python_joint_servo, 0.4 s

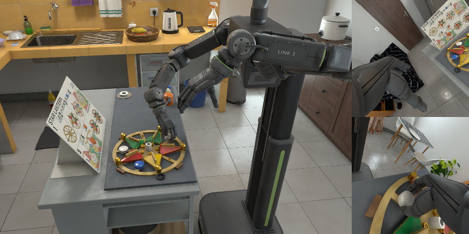R joints 59 20 -89 81 97 -58 -70, 412 34 47, 0 0 -100, -49 87 0, 31, tips 13 17 104, 20 61 105, 5 60 105, -9 36 47, -18 35 43. L joints 56 119 -39 124 105 -61 16, 358 432 426, 0 0 -100, -100 0 0, 81, tips 13 10 103, 18 -89 104, 3 -90 105, -11 -90 102, -24 -88 86. Torso joints 853. Base. Camera 496 1140 830, -9 -85 -52, -99 11 0
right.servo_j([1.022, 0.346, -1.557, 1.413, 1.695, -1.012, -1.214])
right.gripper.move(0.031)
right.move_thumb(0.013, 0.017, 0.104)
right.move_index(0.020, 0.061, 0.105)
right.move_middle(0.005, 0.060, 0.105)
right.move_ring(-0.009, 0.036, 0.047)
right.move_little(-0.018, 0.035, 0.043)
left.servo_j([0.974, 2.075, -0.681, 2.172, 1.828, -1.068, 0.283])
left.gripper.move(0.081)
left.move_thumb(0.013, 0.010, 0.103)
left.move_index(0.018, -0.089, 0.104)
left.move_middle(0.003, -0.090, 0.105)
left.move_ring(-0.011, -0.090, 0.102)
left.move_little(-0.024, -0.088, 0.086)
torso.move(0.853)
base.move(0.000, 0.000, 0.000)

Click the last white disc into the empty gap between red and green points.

right.servo_j([1.012, 0.340, -1.558, 1.397, 1.693, -1.008, -1.226])
right.gripper.move(0.016)
right.move_thumb(0.014, 0.038, 0.099)
right.move_index(0.018, 0.050, 0.103)
right.move_middle(0.005, 0.050, 0.102)
